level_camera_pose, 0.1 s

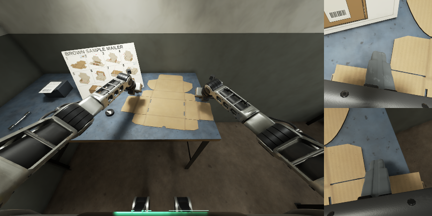R 254 483 522, 7 82 56, 99 0 -13, 0. L -172 484 577, 7 82 56, 99 0 -13, 0. Base. Head 0 49. Camera 518, 0 75 66, 100 0 0
R564621380507582556599500487000 L457621394507582556599500487000 B500500500 E500500

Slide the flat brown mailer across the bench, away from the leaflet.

R564624381507582557599500487000 L457624395507582556599500487000 E501500
